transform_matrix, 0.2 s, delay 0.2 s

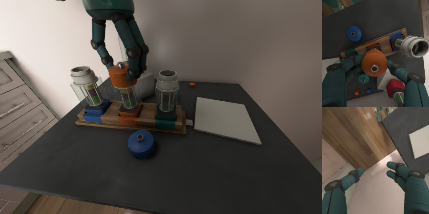R 415 -373 230, 2 3 -100, 35 94 4, 51, tips 0 -35 145, 12 34 147, -12 34 146. L 378 192 153, -3 1 -100, 17 99 1, 48, tips 0 32 145, 12 -32 146, -12 -34 147. Base. Head 20 40. Camera 188 29 243, 72 26 -64, 34 -94 0
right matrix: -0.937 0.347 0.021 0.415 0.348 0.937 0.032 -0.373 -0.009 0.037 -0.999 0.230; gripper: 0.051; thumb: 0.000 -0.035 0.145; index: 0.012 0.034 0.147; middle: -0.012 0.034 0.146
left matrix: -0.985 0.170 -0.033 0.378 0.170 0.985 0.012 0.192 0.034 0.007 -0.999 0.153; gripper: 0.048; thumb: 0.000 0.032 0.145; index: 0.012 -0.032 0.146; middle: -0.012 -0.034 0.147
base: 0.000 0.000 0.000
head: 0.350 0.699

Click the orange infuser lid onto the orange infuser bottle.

right matrix: -0.937 0.348 0.021 0.415 0.348 0.937 0.032 -0.373 -0.009 0.037 -0.999 0.230; gripper: 0.052; middle: -0.012 0.034 0.147
left matrix: -0.985 0.170 -0.033 0.378 0.170 0.985 0.013 0.192 0.034 0.008 -0.999 0.158; gripper: 0.033; thumb: 0.000 0.005 0.136; index: 0.012 -0.009 0.140; middle: -0.012 -0.010 0.141
